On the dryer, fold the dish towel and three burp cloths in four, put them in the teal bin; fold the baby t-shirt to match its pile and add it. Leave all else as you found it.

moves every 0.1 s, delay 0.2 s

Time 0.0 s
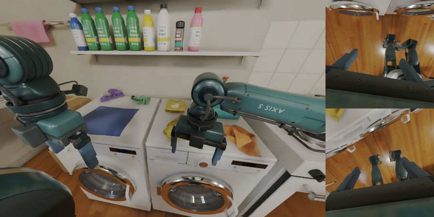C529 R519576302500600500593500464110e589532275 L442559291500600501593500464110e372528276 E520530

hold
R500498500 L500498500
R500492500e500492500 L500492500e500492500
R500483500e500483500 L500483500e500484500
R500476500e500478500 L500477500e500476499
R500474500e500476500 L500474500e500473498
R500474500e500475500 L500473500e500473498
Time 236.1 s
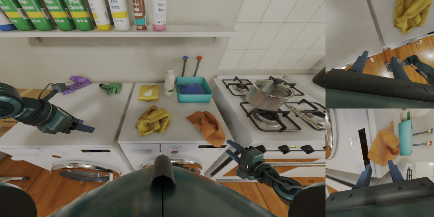C544 R572622304478546586489411544044e630541233 L422586311522591536586499449059e364560237 E500545

hold
L502500501501502501500
L505500502501504502500
L507500503502506502500
L508500503502507502500
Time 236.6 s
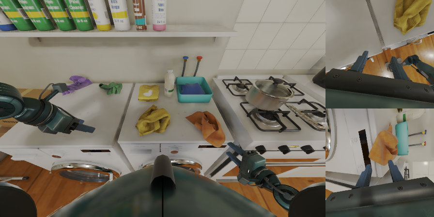C544 R572622303477541588490409540044e630543232 L423586311522591536585500447059e364560238 E500545

L508501503502508502500
L509500504503508503500
L510500505503509503500
L511500504503510503497
L511501505503510504500
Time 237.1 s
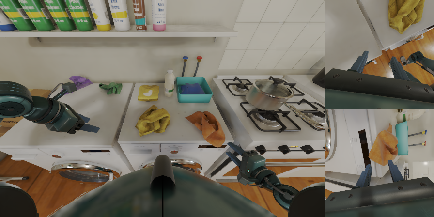C544 R572622303477541588490409540044e630543232 L427586313522590537577507437059e363556241 E500545

L512501505504511504500
L513500505504511504500
L513500505504512504500
L514500506504512504500
L515501506504513504500
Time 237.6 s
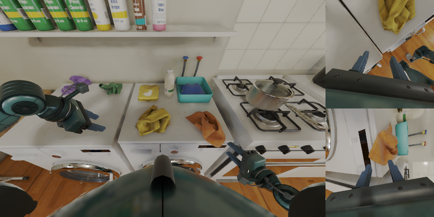C544 R572622303477541588490409540044e630543232 L434586316524589538562516424056e366563249 E500545

L515501506504513505497
L515500507505514505500
L516500507505514505500
L516500506505514505500
L517501506505515505500
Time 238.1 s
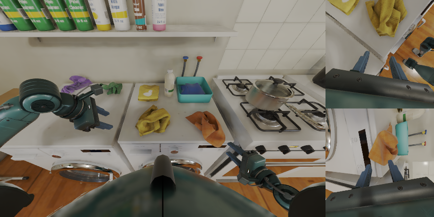C544 R572622303477541588490409540044e630543232 L441587319525588539540527413053e371569258 E500545

L517501507505515506500
L517500507505515506500
L517500507505516505496
L518501507505516505500
L518501507505516506500
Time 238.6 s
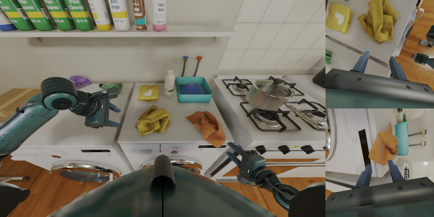C544 R572622303477541588490409540044e630543232 L451587322527588540512538408053e377573267 E500545

L518501507505516506500
L518501507505516506500
L518500507505516506500
L519500508505517506497
L519501508506517505500
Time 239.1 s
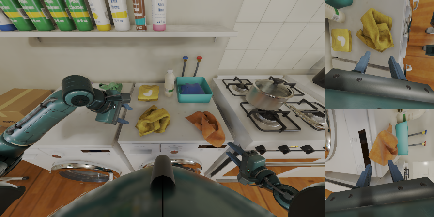C544 R572622303477541588490409540044e630543232 L460587326529587539480546413049e384574275 E500545

L518501507506516505500
L518500507505516506500
L519501507505516505500
L523506508504513503500
L527510509503509500496
